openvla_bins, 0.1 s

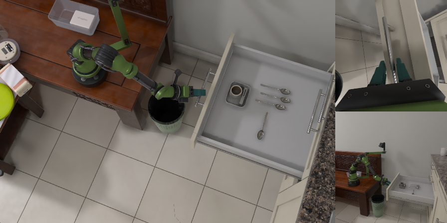R 151 -84 1811, 85 1 52, 52 -4 -85, 31. Camera 2208, -6 -32 -95

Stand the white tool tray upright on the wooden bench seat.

125 128 126 128 128 128 83
